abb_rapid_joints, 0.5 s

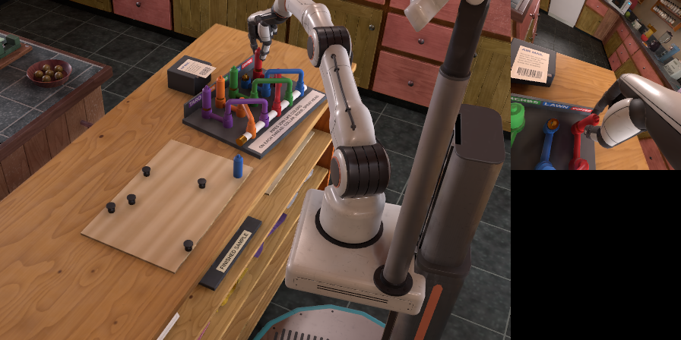R joints 66 61 43 5 49 -44, 469 -755 120, 0 0 -100, 71 -71 0, 11, tips 23 43 177, 22 88 179, 9 63 99, -14 59 88, -31 57 79. Torso joints 575. Base. Camera 83 1125 1234, 15 -74 -65, -97 -23 5
MoveAbsJ [66.0,61.2,42.5,5.4,49.5,-44.1], vmax, fine, tool0;
g_MoveTo 10.9;
Set_thumb [22.9,43.2,177.1];
Set_index [22.4,87.7,179.1];
Set_middle [9.0,63.0,98.5];
Set_ring [-13.6,59.1,87.8];
Set_little [-30.7,57.4,78.8];
Set_torso [574.8];
Set_base [0.0,0.0,0.0];

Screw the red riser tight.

MoveAbsJ [65.9,61.2,42.4,5.3,49.6,-43.9], vmax, fine, tool0;
g_MoveTo 10.0;
Set_thumb [4.7,45.7,176.1];
Set_index [38.7,85.5,178.0];
Set_middle [8.9,63.0,97.8];
Set_ring [-13.7,59.2,88.0];
Set_little [-30.4,57.4,78.8];
Set_base [0.0,0.1,0.0];
